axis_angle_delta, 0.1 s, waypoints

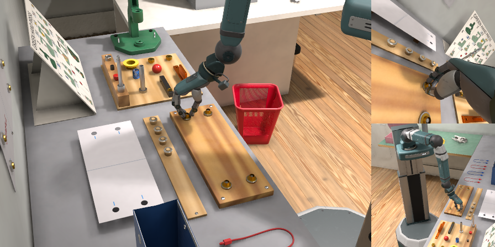R 513 279 22, 0 0 -100, 87 50 0, 9, tips 14 34 124, 24 59 126, 6 58 125. Base. Camera -135 1216 811, 46 -66 -59, -82 -57 0

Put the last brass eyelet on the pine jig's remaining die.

position: 0.0 0.0 0.0; rotation: -0.62 -0.12 0.77 0.2; gripper: 2.3; thumb: 0.0 -0.6 0.0; index: 0.0 0.7 0.0; middle: 0.0 0.8 0.0
base: 0.0 0.0 0.0
